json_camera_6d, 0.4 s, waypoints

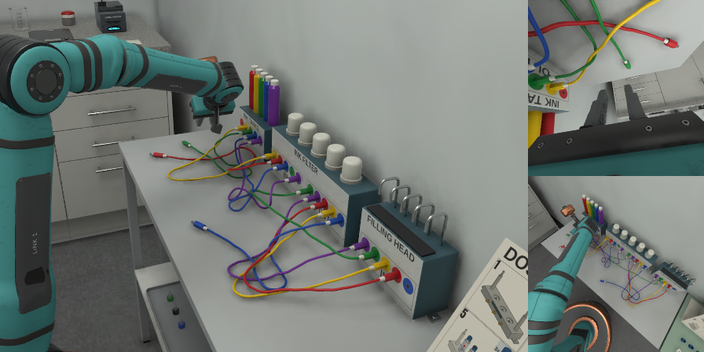R -166 -157 1581, -29 34 90, -91 18 -36, 29. Camera 710, 2 -89 -46
{"arm": {"position": [-0.166, -0.157, 1.581], "rotation": [0.280, 0.925, -0.257, -0.915, 0.176, -0.363], "gripper": 0.029}}

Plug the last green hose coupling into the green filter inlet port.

{"arm": {"position": [-0.210, -0.142, 1.638], "rotation": [0.475, 0.868, -0.146, -0.737, 0.301, -0.605], "gripper": 0.029}}
